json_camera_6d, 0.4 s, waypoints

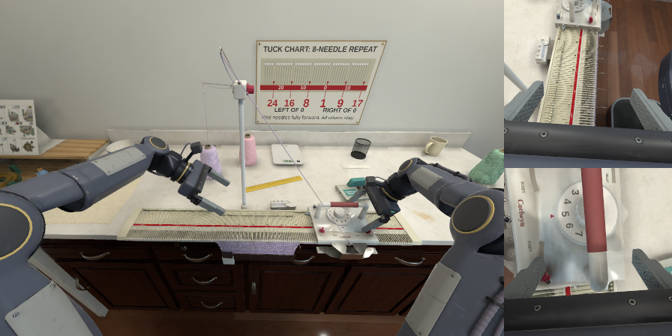R 385 160 689, -34 65 68, 2 -72 70, 110. L -86 82 574, 76 53 36, -1 58 -82, 110. Base. Head 0 35. Camera 1526, 0 -81 -58
{"right": {"position": [0.385, 0.160, 0.689], "rotation": [-0.939, -0.250, -0.237, 0.015, -0.717, 0.697], "gripper": 0.110}, "left": {"position": [-0.086, 0.082, 0.574], "rotation": [0.646, -0.618, -0.449, -0.014, 0.578, -0.816], "gripper": 0.110}, "base": [0.000, 0.000, 0.000], "head": [0.000, 0.619]}

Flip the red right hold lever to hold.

{"right": {"position": [0.390, 0.151, 0.683], "rotation": [-0.925, -0.281, -0.257, 0.022, -0.714, 0.700], "gripper": 0.070}, "left": {"position": [-0.090, 0.081, 0.574], "rotation": [0.646, -0.617, -0.448, -0.015, 0.577, -0.816], "gripper": 0.110}, "base": [0.000, 0.000, 0.000], "head": [0.001, 0.619]}
